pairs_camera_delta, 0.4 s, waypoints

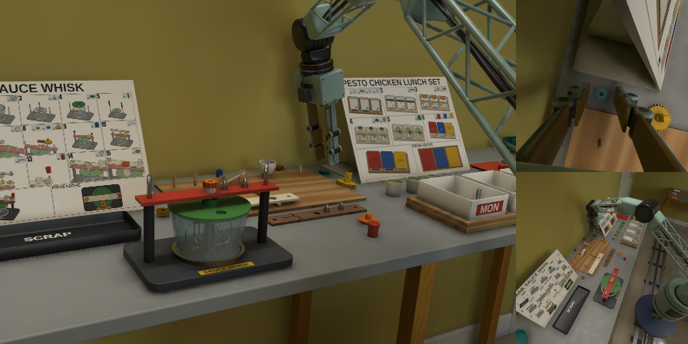R 189 -51 1594, 14 90 40, 57 26 -78, 47. Base. Camera 1303, 6 -96 -28

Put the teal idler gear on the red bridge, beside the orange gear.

position x=-1 y=+28 z=+8 rotation rx=+0.0 ry=+0.0 rz=+0.1 | base forward=+0 left=+0 turn_left=+0.0
